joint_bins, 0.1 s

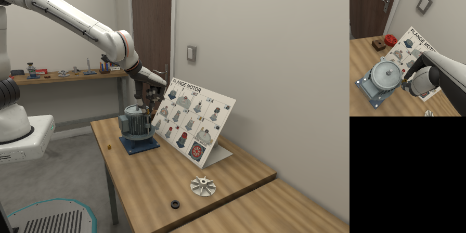R joints 25 11 107 28 55 -95, 611 -118 196, 1 1 -100, 87 50 1, 2, tips 21 49 177, 23 81 178, 9 64 90, -14 59 80, -31 59 72. Torso joints 504. Base. Camera 459 -889 512, 30 86 -41, 95 -32 3

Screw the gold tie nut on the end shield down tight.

128 128 128 128 128 128 1 128 122 129 127 134 129 128 128 130 128 127 130 128 128 129 128 128 128 128
